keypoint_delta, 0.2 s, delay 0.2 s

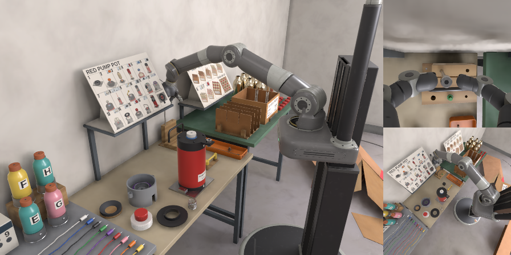R -170 695 1775, -26 92 29, 58 -9 81, 25, tips 0 -25 157, 30 124 157, 0 23 160, -30 125 157. Base. Camera 930, 0 42 91, 100 1 0

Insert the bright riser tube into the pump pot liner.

R500500500507499511492502490t500507500i500499501m500492500r500500500 B500500500
